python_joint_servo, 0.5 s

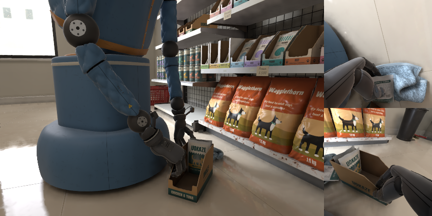R joints 19 7 -35 47 -17 2 61, 369 -89 81, -13 42 -90, 99 2 -14, 0, tips 17 39 124, 24 53 125, 6 54 123, -13 53 121. L joints 21 18 -55 43 -16 -4 -126, 339 207 53, 75 -37 -54, 56 -8 83, 27, tips 17 -25 124, 25 -69 125, 6 -69 124, -15 -70 121. Torso joints 9. Camera 615 -695 407, -43 89 -17, 90 43 -1
right.servo_j([0.330, 0.118, -0.603, 0.816, -0.293, 0.029, 1.066])
right.gripper.move(0.000)
right.move_thumb(0.017, 0.039, 0.124)
right.move_index(0.024, 0.053, 0.125)
right.move_middle(0.006, 0.054, 0.123)
right.move_ring(-0.013, 0.053, 0.121)
left.servo_j([0.365, 0.308, -0.955, 0.759, -0.280, -0.076, -2.201])
left.gripper.move(0.027)
left.move_thumb(0.017, -0.025, 0.124)
left.move_index(0.025, -0.069, 0.125)
left.move_middle(0.006, -0.069, 0.124)
left.move_ring(-0.015, -0.070, 0.121)
torso.move(0.009)

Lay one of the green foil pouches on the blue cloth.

right.servo_j([0.331, 0.118, -0.604, 0.816, -0.293, 0.027, 1.066])
right.move_thumb(0.020, 0.056, 0.118)
right.move_index(0.023, 0.043, 0.122)
right.move_middle(0.006, 0.051, 0.123)
right.move_ring(-0.013, 0.050, 0.119)
left.servo_j([0.488, 0.448, -1.294, 0.907, 0.060, -0.221, -2.085])
left.move_ring(-0.015, -0.069, 0.121)
